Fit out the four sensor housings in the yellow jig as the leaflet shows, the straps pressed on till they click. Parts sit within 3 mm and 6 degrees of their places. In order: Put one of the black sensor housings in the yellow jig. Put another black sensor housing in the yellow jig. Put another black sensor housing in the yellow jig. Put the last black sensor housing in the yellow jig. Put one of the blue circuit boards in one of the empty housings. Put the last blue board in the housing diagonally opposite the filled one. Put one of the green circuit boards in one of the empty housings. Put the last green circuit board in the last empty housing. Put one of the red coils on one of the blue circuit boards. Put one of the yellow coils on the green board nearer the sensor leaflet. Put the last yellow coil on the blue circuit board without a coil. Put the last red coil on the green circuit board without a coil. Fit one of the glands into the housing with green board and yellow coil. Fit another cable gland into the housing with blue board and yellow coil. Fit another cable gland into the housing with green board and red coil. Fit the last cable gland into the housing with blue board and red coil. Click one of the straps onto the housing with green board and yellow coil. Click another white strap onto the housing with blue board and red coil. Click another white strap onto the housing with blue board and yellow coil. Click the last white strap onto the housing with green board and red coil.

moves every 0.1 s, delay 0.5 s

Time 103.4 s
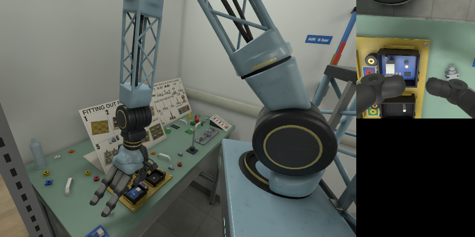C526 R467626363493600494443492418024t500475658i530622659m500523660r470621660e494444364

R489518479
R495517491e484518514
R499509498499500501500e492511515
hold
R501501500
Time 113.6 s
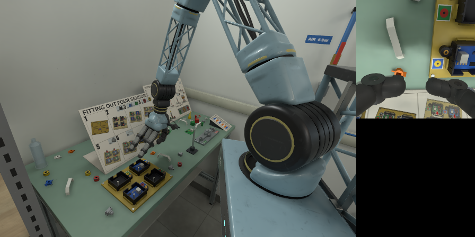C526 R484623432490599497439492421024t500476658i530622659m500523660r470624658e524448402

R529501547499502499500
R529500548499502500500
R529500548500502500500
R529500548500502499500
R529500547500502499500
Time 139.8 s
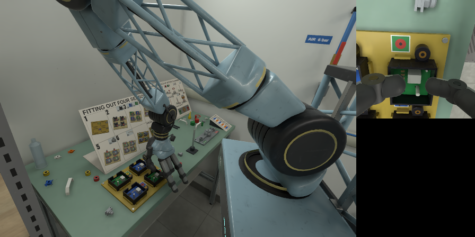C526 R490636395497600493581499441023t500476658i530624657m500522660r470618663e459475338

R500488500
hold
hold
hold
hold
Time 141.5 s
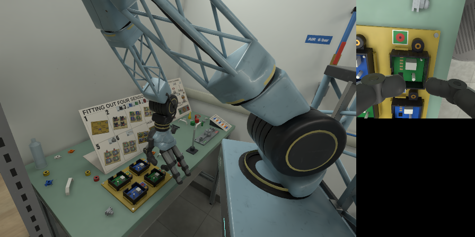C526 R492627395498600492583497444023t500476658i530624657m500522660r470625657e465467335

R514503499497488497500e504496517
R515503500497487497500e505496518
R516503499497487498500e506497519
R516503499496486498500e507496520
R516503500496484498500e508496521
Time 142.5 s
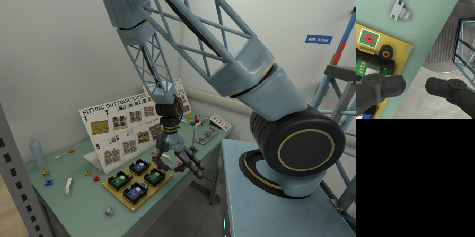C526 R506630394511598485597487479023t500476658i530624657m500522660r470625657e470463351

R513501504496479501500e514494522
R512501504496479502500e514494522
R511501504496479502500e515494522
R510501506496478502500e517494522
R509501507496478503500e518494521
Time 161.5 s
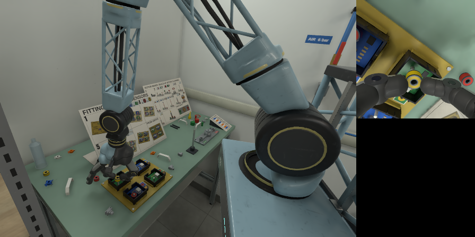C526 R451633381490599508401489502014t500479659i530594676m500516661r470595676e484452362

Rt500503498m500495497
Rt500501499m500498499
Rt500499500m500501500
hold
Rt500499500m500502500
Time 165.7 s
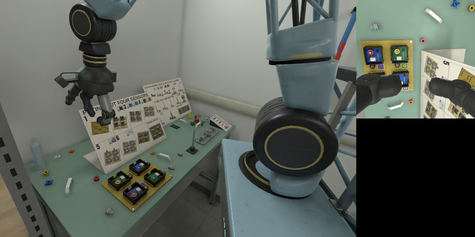C526 R439567379487599505423486563032t500471658i530624657m500526660r470625657e529424346

R446532509501522506500
R451540508502520505500
R457546508502518505500
R463551506502515504500
R470555505502513504500
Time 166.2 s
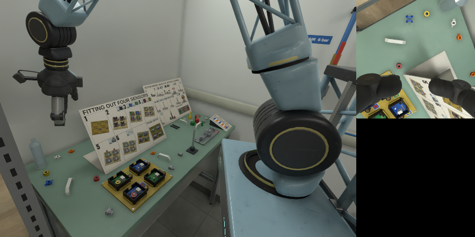C526 R404572386482598511467484593032t500471658i530624657m500526660r470625657e503435349

R476559505502510504500
R482561503502508503500
R488562502501505502500
R493559502501503502500
R496548502
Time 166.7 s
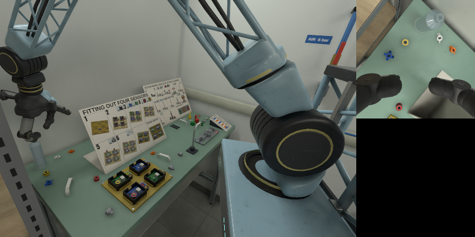C526 R380594391481596519502481598032t500471658i530624657m500526660r470625657e477454345

R499534500
R500517500500500501500
hold
R501500501
R501500500
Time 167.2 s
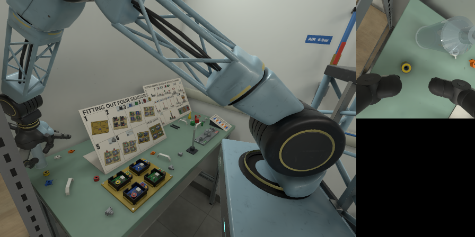C526 R371625393482596523516480597032t500471658i530624657m500526660r470625657e458477343

R501502499
R502508499
R504515499
R504518499
R502517499
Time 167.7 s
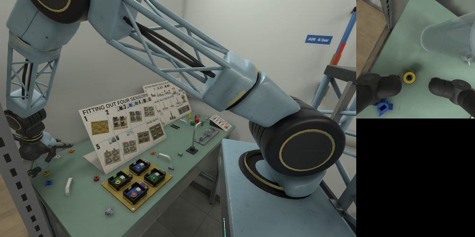C526 R370634393481595523516480597032t500471658i530624657m500526660r470625657e455483343

R501511500
hold
hold
R500499500
Rt500503500m500498500
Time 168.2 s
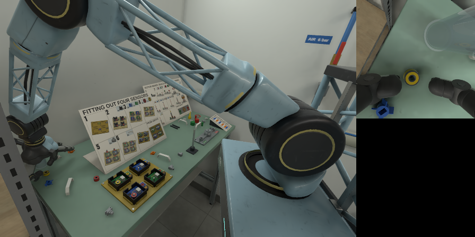C526 R371639393481595523516480597032t500471658i530624657m500526660r470625657e453486343

Rt500507500m500495500
hold
Rm500495500
Rm500495500
Rt500502500m500495500
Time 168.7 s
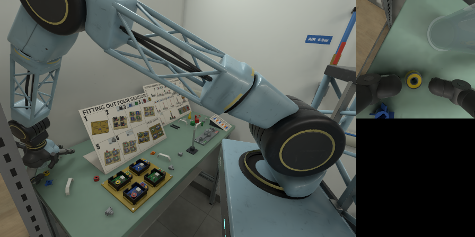C526 R372642393481595523516480597032t500471657i530624657m500526660r470625657e452488343

Rt500503500m500495500
Rt500503500m500495500
Rt500504500m500495500
Rt500500499i500499501m500497498
Rt500502498i500495504m500495496r500496503
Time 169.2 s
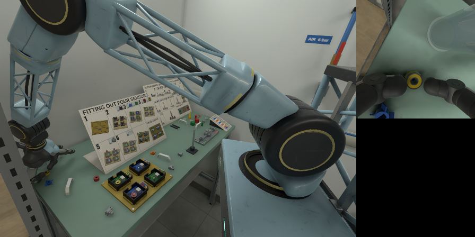C526 R372642393481595523516480597018t500478658i530624657m500519660r470625657e452488343

Ri500493506m500494496r500493506
Rt500504498i500492506m500493497r500493506
Ri500492506r500492506
Ri500492506r500492506
Ri500492505r500492506
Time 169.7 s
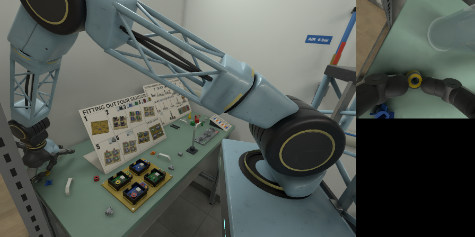C526 R372642393481595523516480597014t500479658i530624657m500516661r470624657e452488343

Ri500492505r500492505
Ri500492505r500492505
Ri500492505
Ri500492504r500494503
Ri500491504r500495503
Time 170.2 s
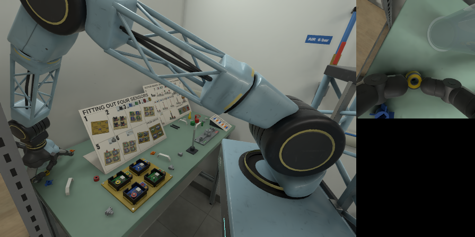C526 R372642393481595523516480597014t500479658i530612666m500516660r470613667e452488343

hold
R500498500i500496502r500496502
R500487500r500498501
R502474498500498500500e511479501
R514464491500492500500r500499500e521463505
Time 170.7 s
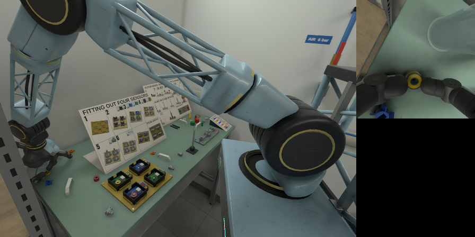C526 R372642393481595523516480597014t500479658i530600674m500516660r470602673e452488343

R529464483500484500500
R542476476500476500500
R551491470500471499500t500505498r500497501
R554500468499469499500
R554501468499468499500
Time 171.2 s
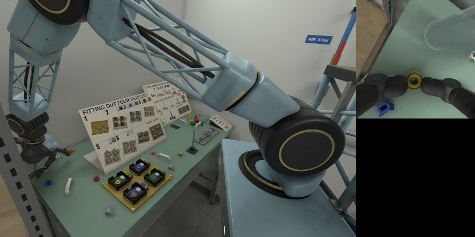C526 R372635392480595523514480597014t500479658i530594676m500516660r470599675e454484343

R555500473499467500500
R554501478499466499500
R548500488498469499500
R541500497498474499500
R536501502498476499500
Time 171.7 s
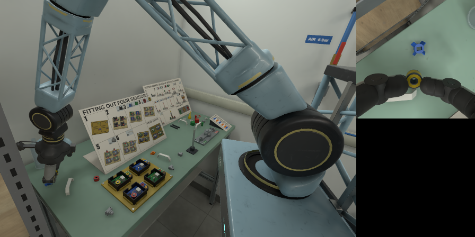C526 R395627377472595512468479592013t500479658i530594676m500515660r470595676e470463350

R532501505499478499500
R529501510499480499500
R527501513498482499500
R526501514498482500500
R525501516499482500500e530509546
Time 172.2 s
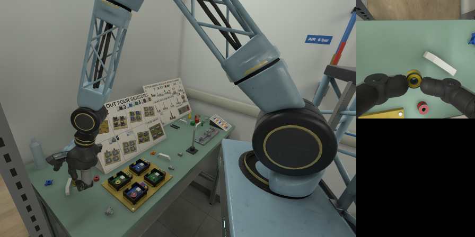C526 R420627368470595496424479562013t500479658i530594676m500515660r470595676e484454369

R524500519499483500500e531509542
R522500522499483499500e533511542
R523501524499483499500e533512540
R524501527499482500500e535512537
R528500530499479500500e537511535
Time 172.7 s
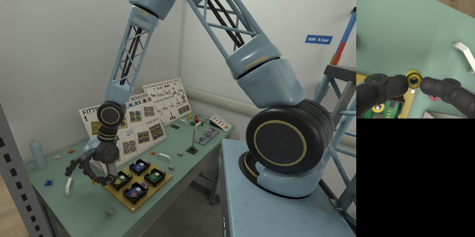C526 R435627373473595485407479531013t500479658i530594676m500515660r470595676e499455392

R531500534499477500500e540512534
R533500537499475500500e542515534
R533501538499474499500e543518533
R527506532500479499500e532519527
R517515520500487500500e514519519
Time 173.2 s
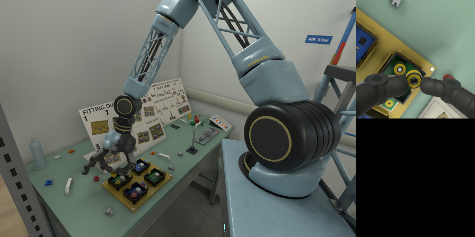C526 R447627383479595479402479503013t500479658i530594676m500515660r470595676e516460411

R508516509500494500500
R503508502500498499500
R501501500
hold
hold
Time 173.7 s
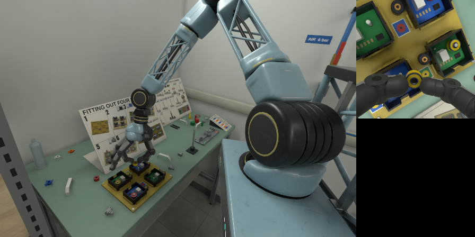C526 R465629402491595471411479460013t500479658i530594676m500515660r470595676e537467427

hold
R500500500503500499500
R500500500505499498500
R499500500506499498500
R500500500506500498500
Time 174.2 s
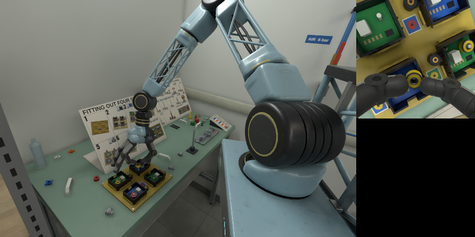C526 R467632403492595471412480457013t500479658i530594676m500515660r470595676e538471430

R501500500506500498500
R500500500506500497500
R500500500506500497500
R500499501506500498500
R500499500506500498500
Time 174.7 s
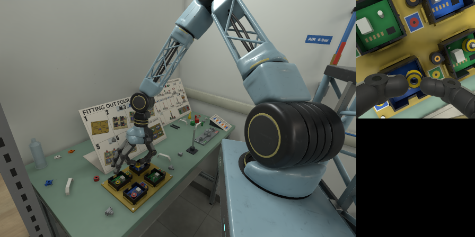C526 R466632403495597477412485455013t500479658i530594676m500515660r470595676e532468426

R500500500505500498500
R499500500504500498500
hold
hold
hold
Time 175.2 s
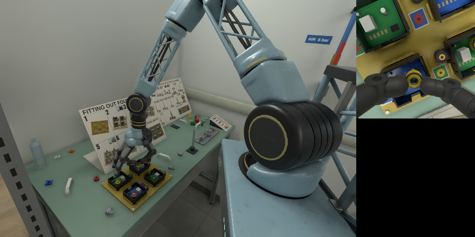C526 R467632404499599487411493455013t500479658i530594676m500515660r470595676e522462416

R500499498
R500499497
R500501498
R500503499
R500508500
R501511500
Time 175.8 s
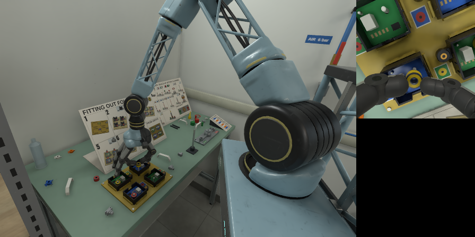C526 R467632404501600491411497454013t500479658i530594676m500515660r470595676e517459411

R501508500
hold
hold
hold
R500500500
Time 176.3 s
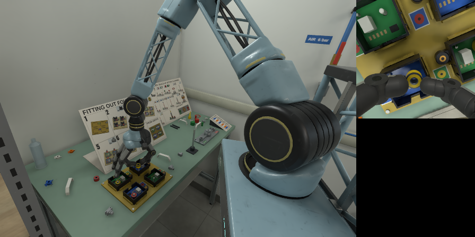C526 R466634403501600491411497454013t500479658i530594676m500515660r470595676e515460411

Rt500502499m500496498
Rt500501500m500499500
Rt500499500m500501500
hold
Rt500498500m500502500
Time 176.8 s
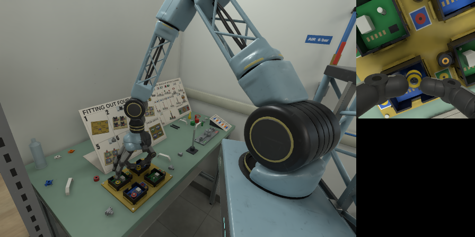C526 R467636403501600491411497454013t500479658i530594676m500515660r470595676e514461411

Rt500496500i500513493m500506500r500514493
Rt500495500i500520489m500507500r500520489
Rt500497500i500518490r500523486
Ri500514490r500515489
Ri500512491r500510492
Rr500506495
Ri500506495
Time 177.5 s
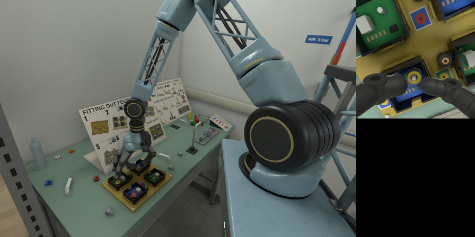C526 R467636403501600491411497454017t500477658i530597675m500518661r470598675e514461411

Rr500502498
hold
hold
R499485499499499500500t500497499m500503499r500503497
R498472497499496500500
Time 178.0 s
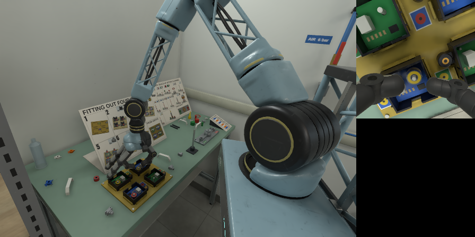C526 R467636403501600491411497454026t500474658i530623659m500523661r470623659e514461411

R494474489497483500500
R488486479494469500500t500499500
R483495475492461498500e504522525
R483498474492460497500e495528524
R483500474493461497500e485529518
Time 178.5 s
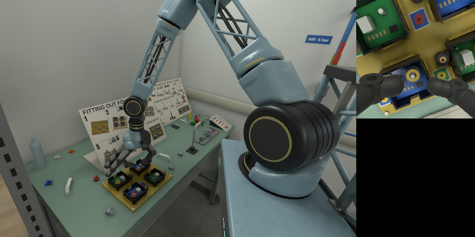C526 R466632403501600491412497453028t500473658i530624657m500524660r470622659e515460411

R482501473494461496500e477528511
R481500474495461495500
R479500475495461494500
R477500476496461493500
R474501479498462493500
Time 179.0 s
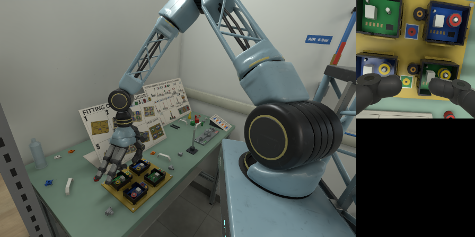C526 R460626391512598484453491412032t500471658i530624657m500526660r470623659e520464418

R466501488499464493500e456526484
R458501500500467494500e459528484
R454504519501480496500e470528491
R456509531501493499500
R470517528
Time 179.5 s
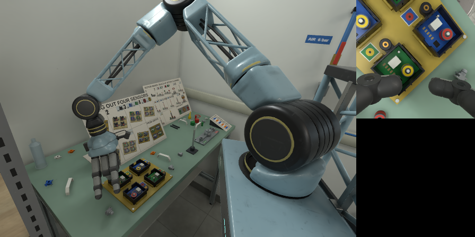C526 R449626379531595491522483404032t500471658i530624657m500526660r470623659e505478420

R484523515
R494517504
R499506501
hold
hold
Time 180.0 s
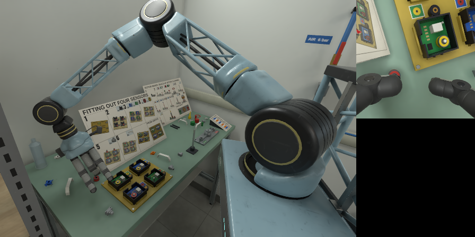C526 R428628387539592503555479419032t500471658i530624657m500526660r470623659e487493416

R500509501
R500517502
R500520501
R500517500e495513502
R500510499e497510502
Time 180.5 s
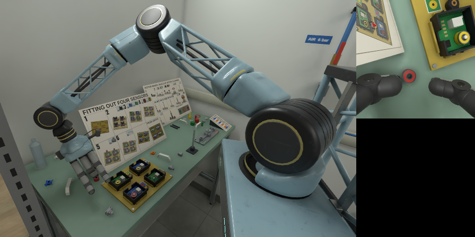C526 R426634389539592504555480419032t500471658i530624657m500526660r470623659e484498416

R500504500
hold
hold
Rt500502500m500499500r500502498
Rt500506500m500495500
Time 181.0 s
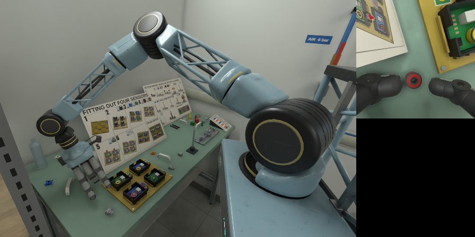C526 R426642389539592504555480419032t500471658i530624657m500526660r470623659e482503416

hold
Rm500495500
Rt500503500m500495500
Rm500495500
Rt500503500m500495500
Rt500504500m500495500
